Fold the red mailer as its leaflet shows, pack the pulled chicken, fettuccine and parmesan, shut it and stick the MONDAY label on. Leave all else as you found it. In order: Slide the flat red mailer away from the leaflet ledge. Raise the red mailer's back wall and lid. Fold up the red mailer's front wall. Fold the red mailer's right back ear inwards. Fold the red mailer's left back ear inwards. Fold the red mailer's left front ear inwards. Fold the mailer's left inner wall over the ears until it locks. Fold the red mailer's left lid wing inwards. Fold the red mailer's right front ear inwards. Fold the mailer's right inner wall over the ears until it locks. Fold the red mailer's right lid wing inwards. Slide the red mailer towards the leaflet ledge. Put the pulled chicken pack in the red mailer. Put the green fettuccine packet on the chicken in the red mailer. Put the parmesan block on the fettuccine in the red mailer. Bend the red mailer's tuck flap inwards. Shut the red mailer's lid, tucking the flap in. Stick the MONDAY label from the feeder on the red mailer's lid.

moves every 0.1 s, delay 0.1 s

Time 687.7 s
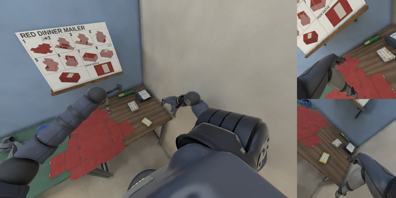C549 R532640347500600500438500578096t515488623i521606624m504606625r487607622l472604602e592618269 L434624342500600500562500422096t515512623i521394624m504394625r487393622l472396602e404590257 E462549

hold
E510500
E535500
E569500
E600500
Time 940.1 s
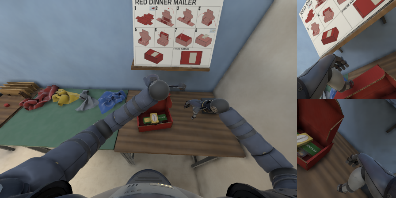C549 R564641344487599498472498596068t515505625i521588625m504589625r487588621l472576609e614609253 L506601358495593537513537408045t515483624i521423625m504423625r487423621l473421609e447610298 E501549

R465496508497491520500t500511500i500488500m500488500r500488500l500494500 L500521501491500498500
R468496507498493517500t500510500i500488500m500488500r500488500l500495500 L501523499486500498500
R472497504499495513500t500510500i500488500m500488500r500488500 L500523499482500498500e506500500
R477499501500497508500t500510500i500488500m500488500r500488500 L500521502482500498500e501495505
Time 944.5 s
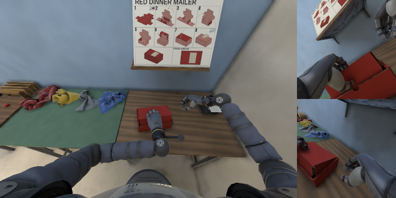C549 R558637350458590491461491592016t515532625i521562625m504562625r487563622l472565609e612610258 L510640330492582557511558419046t515483624i521422625m504422625r487425622l473426609e436627277 E501549

L502502490481500497500m500501500r500498500l500496500e506501498
L502502491476500496500m500502500l500495500e508502498
L501502494476500497500r500498500
L500502497486500499500m500503499l500498500
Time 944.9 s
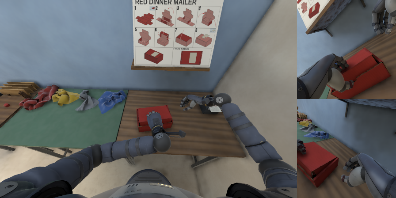C549 R558637350458590491461491592016t515532625i521562625m504562625r487563622l472565609e612610258 L510641326496595530513530405046t515483624i521423625m504421626r487423622l473422609e439627276 E501549

L500501499495500499500m500504499
hold
L500500500m500504500
hold
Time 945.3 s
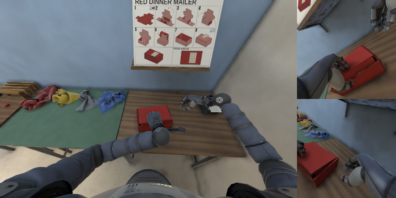C549 R558637350458590491461491592016t515532625i521562625m504562625r487563622l472565609e612610258 L511641325497597525513526404045t515483624i521423625m504422625r487423622l473421609e440627276 E501549

L500501499496500500500
L500503499490500499500m500504499
L500506500483500497500
L500509501478500497500
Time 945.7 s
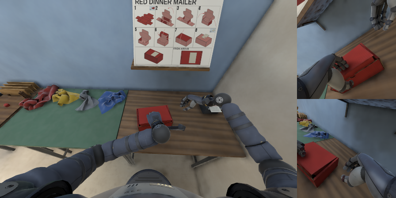C549 R558637350458590491461491592016t515532625i521562625m504562625r487563622l472565609e612610258 L511643325499599512513512402044t515483624i521423625m504424625r487423622l473421609e441627276 E501549

L500509501480500497500
L500507501485500498500m500501500
L499505501492500499500m500498500
Li499501500m500497501
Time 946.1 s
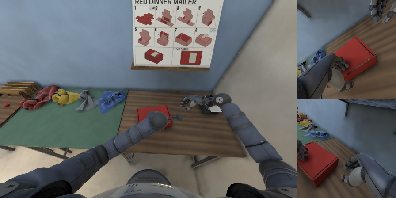C549 R558637350458590491461491592016t515532625i521562625m504562625r487563622l472565609e612610258 L511646324501599490513490401043t515483624i521423625m504426625r487423622l473421609e444627276 E501549

hold
hold
L500494499501500500500t500492500i500507500m500508500r500508500l500508500
L499488499502500500500t500488500i500512500m500512500r500512500l500512500
L496480499504502501500t500488500i500512500m500513500r500513500l500512500e497495509
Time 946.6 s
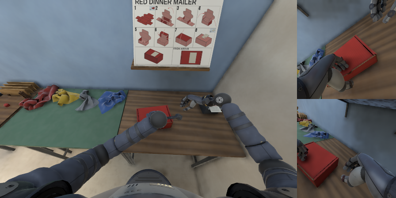C549 R558637350458590491461491592016t515532625i521562625m504562625r487563622l472565609e612610258 L510644324502600490513490401035t515479624i521428625m504428626r487427622l472426609e445627276 E501549

L490477501504505501500t500498500i500501500m500501500r500506500l500506500
L477484506503513500500t501492498i500504499m500503499r500504500l500503500
L464493510502521499500t500500499i500501500
L456498512502525499500t500493498i500505499m500505499l500501500
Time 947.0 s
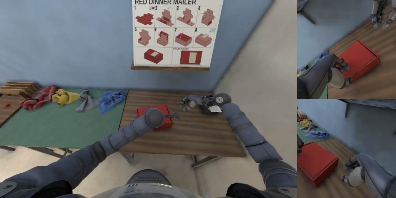C549 R558637350458590491461491592016t515532625i521562625m504562625r487563622l472565609e611610258 L503637326500600495500495400018t516469624i521436625m504436625r487437622l472435609e432625279 E501549

L455499512502525499500t501489497i500507498m500504499
L456499512501525499500t501484495i500509497m500504498
L458499512501526500500t500505502i500497501m500499501e439476492
L458499513502526500500t499504502i500498501m500500501
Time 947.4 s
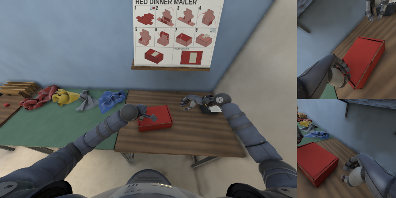C549 R558636350458590491461491592016t515532625i521562625m504562625r487563622l472565609e612610258 L483637332499600498459498409001t516458621i521443623m504441624r487438622l472435609e407618276 E501549

L459499512502524499500t499510503i500495502m500497501
L467499509501519499500t499505502
L478499506500513499500
L490499503
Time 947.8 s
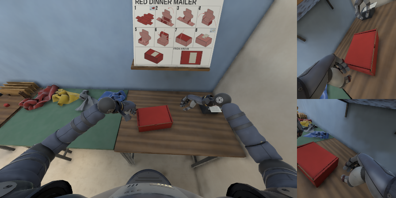C549 R558636350458590491461491592016t515532625i521562625m504562625r487563622l472565609e612610258 L470636336500600500436500423014t515468624i521438625m504438625r487438622l472435609e391608272 E501549

L498500501500502500500
hold
hold
L499500500
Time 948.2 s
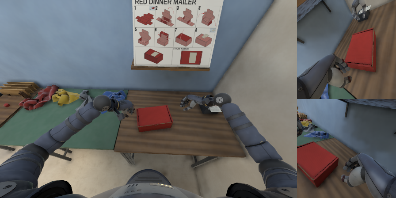C549 R558637350458590491461491592016t515532625i521562625m504562625r487563622l472565609e612610258 L468636336500600500433500426015t515468625i521438625m504438625r487438622l472435609e390607272 E501549

R501500501501501500500
R504502504505503501500
R510505508509506501500e495510487
R517506511513510500500e491515480
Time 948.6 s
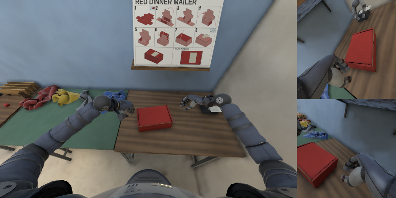C549 R559637351457590497464486592016t515532625i521562625m504562625r487563622l472565609e611612255 L468636336500600500433500426015t515468625i521438625m504438625r487438622l472435609e390607272 E501549

R527508512517513499500e490517473
R538509509520516497500e489517466
R550510504521519494500e487517460
R560509496521521490500e486515456
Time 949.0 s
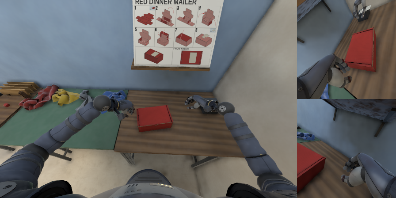C549 R576641357464588533485460590016t515532625i521562625m504562625r487563622l472565609e607619241 L468636336500600500433500426015t515468625i521438625m504438625r487438622l472435609e390607272 E501549

R566509487519522487500e486512454
R568506478517521485500e486508455
R565504472514519484500e486504458
R557501471511516484500e487501464
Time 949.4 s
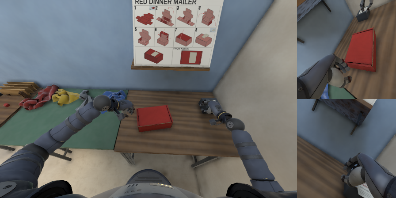C549 R601643351492581558499442581016t515532625i521562625m504562625r487563622l472565609e601622223 L468636336500600500433500426015t515468625i521438625m504438625r487438622l472435609e390607272 E501549

R545499474508512486500e490500472
R530499481505508490500e492500481
R515500490503505494500e495501490
R505500497e497501497
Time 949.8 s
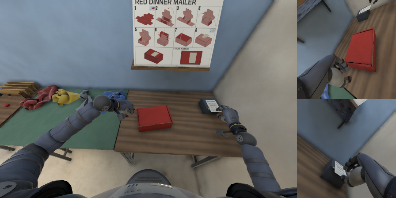C549 R619643342515574566501433575016t515532625i521562625m504562625r487563622l472565609e598622214 L468636336500600500433500426015t515468625i521438625m504438625r487438622l472435609e390607272 E501549

Re498501500
hold
hold
R499503501503500500500t500493500i500507500m500507500r500507500l500507500
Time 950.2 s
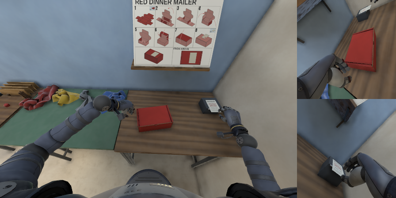C549 R620643342517573566501433574016t515532625i521562625m504562625r487563622l472565609e598622214 L468636336500600500433500426015t515468625i521438625m504438625r487438622l472435609e390607272 E501549

R499506503507500500500
R499512505512500500500t500494500
R501517506517500500500
R502518508517500500500
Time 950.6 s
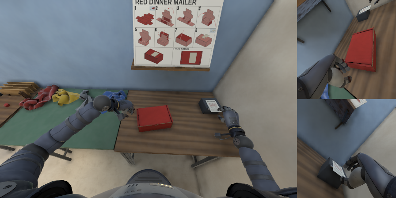C549 R620646344517564575501424565029t515525625i521569625m504569625r487570622l472572609e605618215 L468636336500600500433500426015t515468625i521438625m504438625r487438622l472435609e390607272 E501549

R502514510515500500500
R501508513509500500500
R501504514
R501502512
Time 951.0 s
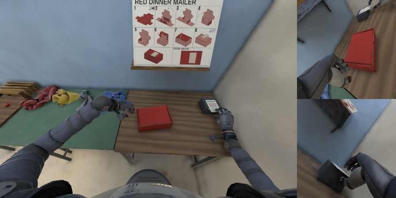C549 R620651348517550585501414550030t515524625i521569625m504569625r487570622l472572609e607618223 L468636336500600500433500426015t515468625i521438625m504438625r487438622l472435609e390607272 E501549

R501501508
hold
R500500501
hold
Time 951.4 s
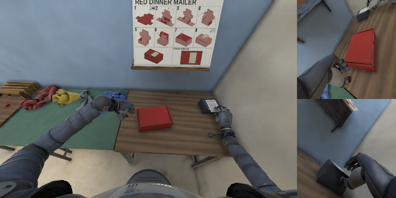C549 R621651351517550585501414550030t515524625i521569625m504569625r487570622l472572609e607618226 L468636336500600500433500426015t515468625i521438625m504438625r487438622l472435609e390607272 E501549

hold
Rt500506500i500495500m500496500r500495500l500495500
hold
Rt500506500i500495500m500496500r500495500l500495500
Rt500505500i500495500m500496500r500495500l500495500
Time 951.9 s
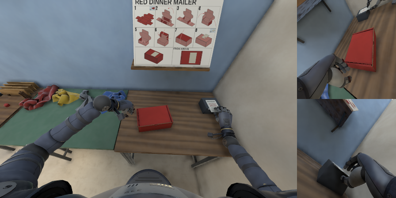C549 R621651351517550585501414550020t515530625i521564625m504565625r487565622l472567609e607618226 L468636336500600500433500426015t515468625i521438625m504438625r487438622l472435609e390607272 E501549

Rt500505500i500495500m500496500r500495500l500495500
Rt500505500i500495500m500496500r500495500l500495500
Rt500505500i500495500m500496500r500495500l500495500
Rt500505500i500494500m500496500r500495500l500495500
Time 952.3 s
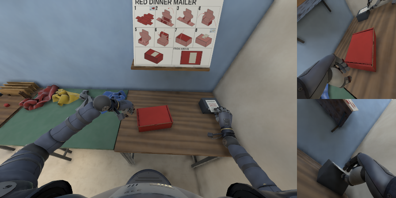C549 R621651351517550585501414550008t515536625i521558626m504560625r487559622l472560609e607618226 L468636336500600500433500426015t515468625i521438625m504438625r487438622l472435609e390607272 E501549

Rt500505500i500494500m500496500r500495500l501495500
Rt500505500i500494500m500495501r500494500l501495500
Rt500505499i500499499m500495500l500496500
Rt500503499m500495500
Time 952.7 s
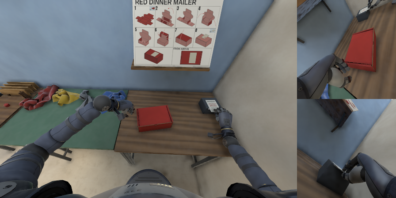C549 R621651351517550585501414550001t515539625i521555627m504555626r487552622l473554609e607618226 L468636336500600500433500426015t515468625i521438625m504438625r487438622l472435609e390607272 E501549

Rt500507498i500492498m500499499r500495500l500495500
Rt501513495i499488497m500498498
Rt502520492i499486495m500497497r501497499
R500501500500500500500t502521492m500497498r501496498
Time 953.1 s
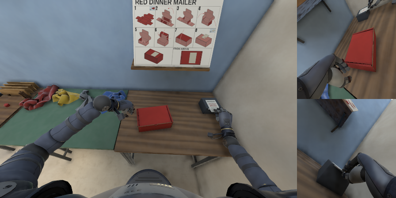C549 R621651352517549585500413550000t515541624i521554626m504553624r487550622l472549609e607618226 L468636336500600500433500426015t515468625i521438625m504438625r487438622l472435609e390607272 E501549

Rt502519493r501495498
R500503500i499487495r501495498
R500502499
R500500498
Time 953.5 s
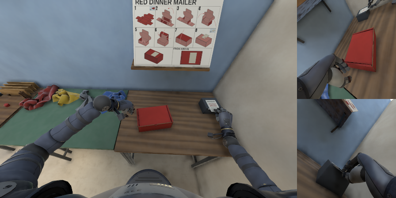C549 R621651351517549586500413549000t516541624i522554626m504553624r487550622l472549609e607618226 L468636336500600500433500426015t515468625i521438625m504438625r487438622l472435609e390607272 E501549

R499497495m500498500
R498494491
R497491487
R497487486t501517493r501494497
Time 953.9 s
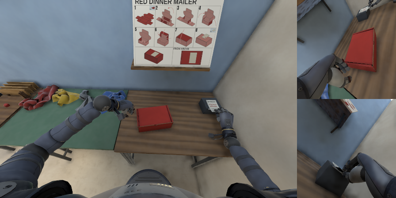C549 R620648348517549585500413550000t516542624i522553626m504553625r487549622l472549609e607617221 L468636336500600500433500426015t515468625i521438625m504438625r487438622l472435609e390607272 E501549

R498483489
R499478491t500512495r500499500
R499471491t500509497i498490496
R498464490m501496498
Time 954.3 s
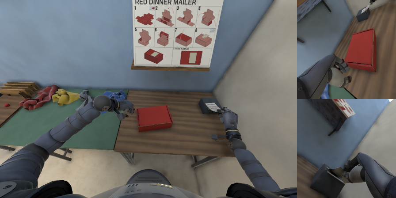C549 R619639344517550585501414550000t515543624i522552626m504555626r488545621l472549609e606616214 L468636336500600500433500426015t515468625i521438625m504438625r487438622l472435609e390607272 E501549

R492464490
R482470491501499500500
R469481493
R456490494501498500500
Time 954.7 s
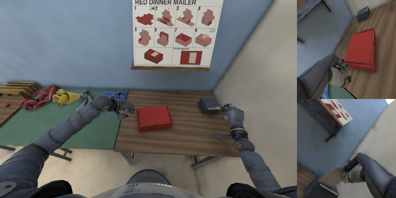C549 R612627340516549585500413550000t515542624i521552626m504554626r488546621l472549609e598620208 L468636336500600500433500426015t515468625i521438625m504438625r487438622l472435609e390607272 E501549

R447496494501497500500
R443498494502497500500
R443498494502497500500t502512496
R443499494501497500500m500496498
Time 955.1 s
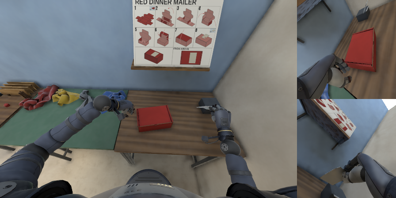C549 R589625338513548587498412548000t515542624i521552626m504554626r488546621l472549609e579628205 L468636336500600500433500426015t515468625i521438625m504438625r487438622l472435609e390607272 E501549

R444499494501497501500
R443499494501497501500t502513495i499490496
R443499493501497500500i499489496m500495497
R444498493501497500500t502515494
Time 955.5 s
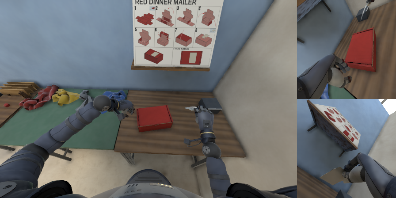C549 R564625335510547588497412547000t515542624i521552626m504554625r488546621l472549609e560630202 L468636336500600500433500426015t515468625i521438625m504438625r487438622l472435609e390607272 E501549

R444499493501497500500i499488495
R444499494501496500500
R444499495e477497496
R445499495501497501500e482498498
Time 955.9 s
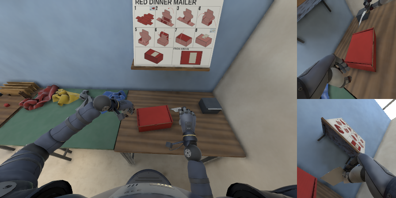C549 R540624333507545589495411546000t515543624i521552626m504554625r488546621l472549609e547629200 L468636336500600500433500426015t515468625i521438625m504438625r487438622l472435609e390607272 E501549

R445501500502498501500e486501505
R446502507504500500500e491506516
R454503511504501500500e497509522
R467503511503501500500e501508522
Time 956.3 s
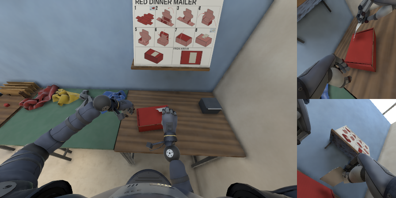C549 R518624335506541591495409542000t515543624i521552626m504554625r488546621l472549609e542630205 L468636336500600500433500426015t515468625i521438625m504438625r487438622l472435609e390607272 E501549

R481502508e503506516
Re502503508
R499500500500500500500
hold
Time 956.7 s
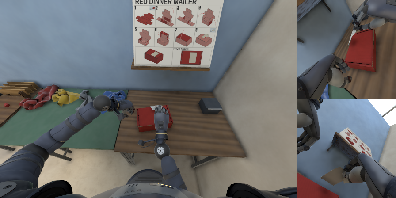C549 R513625337507540591496409540000t515543624i521552626m504554625r488546621l472549609e543632209 L468636336500600500433500426015t515468625i521438625m504438625r487438622l472435609e390607272 E501549

hold
R500503501
R500507501500501500500e509503505
R499512501500502500500e515505509
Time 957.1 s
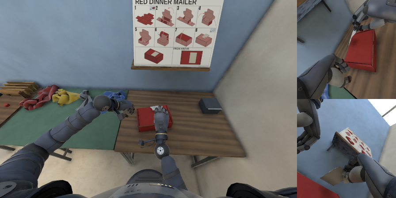C549 R513626337507540591496409540000t515543624i521552626m504554625r488546621l472549609e544632210 L468636336500600500433500426015t515468625i521438625m504438625r487438622l472435609e390607272 E501549

R499516500500502500500e518505511 L502500500
R499517497e519504508 L508500502
R500516493500501500500e516502503 L517501506499501501500
R502514491e512500499 L532501511498502502500
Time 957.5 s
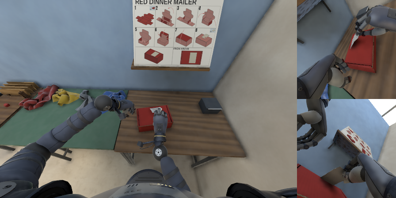C549 R513633335509540591497409540000t515543624i521552626m504554625r488546621l472549609e552634213 L472636337500600499433499426015t515468625i521438625m504438625r487438622l472435609e393609275 E501549

R502514491 L544501515498502502500
R502514492 L550501517498503502500
R502514493 L551501517498503503500
R501513494 L551501517498503503500
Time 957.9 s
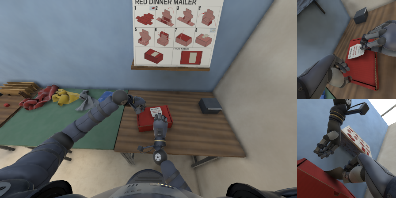C549 R513639332510540591497409540000t515543624i521552626m504554625r488546621l472549609e555634212 L491637344496600496430494429015t515468625i521438625m504438625r487438622l472435609e411611288 E501549

R500512495 L549502516498503502500
R500509496 L540505513498502502500
R501506498 L529509509499501501500
R500505500 L514515505
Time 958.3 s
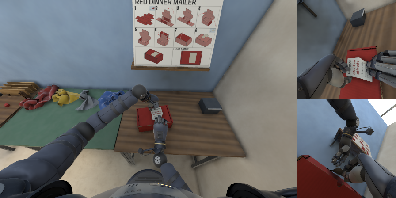C549 R514642330510539591497408540000t514543624i521552626m504556625r488546621l472549609e557634212 L508639350492599493428490431015t515468625i521438625m504438625r487438622l472435609e428610297 E501549

Rt504514495m501493497 L504518502500500500500
L500516501
L500512501
L500509501
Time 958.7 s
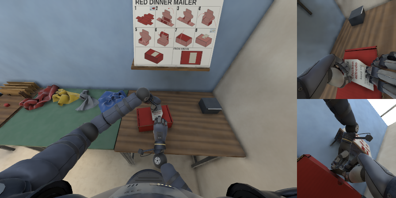C549 R514643330510540591497408540000t515542624i521552626m505555625r488546621l472549609e557634212 L510645350493599493428490431015t515468625i521439625m504438625r487438622l472435609e430612295 E501549

L500507500
hold
Rt503516494m500496499 Lm500500501
R500500502 Li501497502
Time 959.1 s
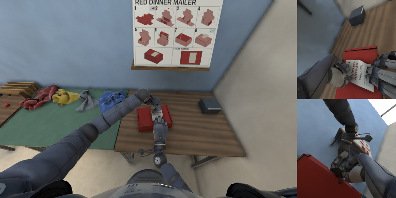C549 R514643330510540591497409540000t515542624i521552626m505553625r488546621l472549609e557634213 L510646350493600493428490431014t515468625i521440624m504438625r487438622l472435609e430612295 E501549

Li501496502
Rt502512496i500491497m500497499
Rt501504499i500497499m500499499 Li501495502
Rt500499500i500501500m500501500r500501500l500501500
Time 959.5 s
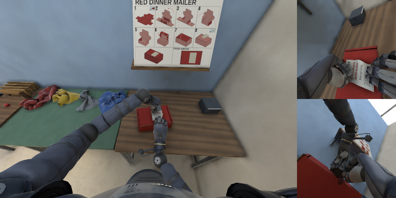C549 R514643330510540591497409540000t516541625i521553626m505553625r488546621l472549609e557634212 L510646351493600494428491431014t515468625i521441625m504439625r487438622l472435609e430612295 E501549

Rt500498500i499502500m500502500r500503500l500503500 Li500494502
Rt500497500i499503500m500504500r500504500l500504500 Li500493501
Rt500496500i500504500m500505500r500505500l500505500
Rt500493499i500507499m500505500r500509500l500510500 Li500492501
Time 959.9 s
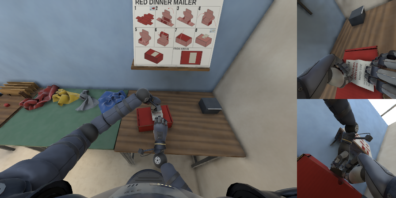C549 R514643331510540591497409540005t515537625i520557626m505558625r488551621l473555609e557634212 L510646350493600494428491431014t515468625i521440625m504439625r487438622l472435609e430612295 E501549

Rt500493499i500505499r500508500l500508500
Rt500494500i500503500r500508501l500506500 Li501492502
Rt500496500l500503500
Rt500498500m499500500r500503500 Lm500499501
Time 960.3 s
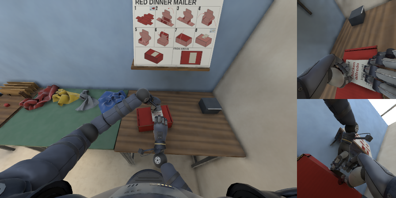C549 R514643331510540591497409540015t515531624i520561626m505561625r488560622l473562609e557634213 L510646350493600494428491431014t515468625i521440625m504439625r487438622l472435609e430612295 E501549

Li501491503
R500500500t500501500 Lm500498501
R501501498t500502500
R501501495 Li500490502
